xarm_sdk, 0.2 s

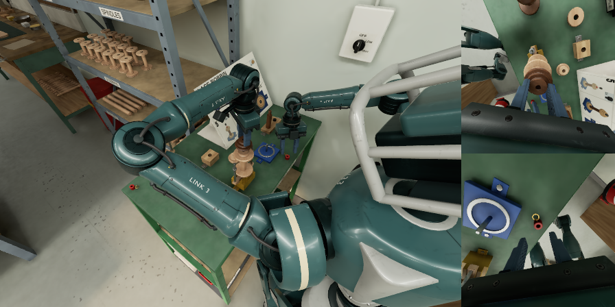R 457 6 58, -25 2 -97, -9 -100 0, 42. L 391 214 237, 1 0 -100, 98 21 1, 32. Base. Camera -86 329 711, 66 -10 -74, -19 -98 -4
right.set_servo_cartesian([457.0, 6.1, 58.4, 179.9, 14.8, -5.4])
right.set_gripper_position(327)
left.set_servo_cartesian([391.0, 213.7, 237.0, 179.5, 0.3, 102.3])
left.set_gripper_position(246)
base.move(0.0, 0.0, 0.0)

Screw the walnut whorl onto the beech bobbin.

left.set_servo_cartesian([391.0, 213.8, 226.2, 179.6, 0.3, 102.4])
left.set_gripper_position(11)
base.move(0.0, -0.1, 0.0)
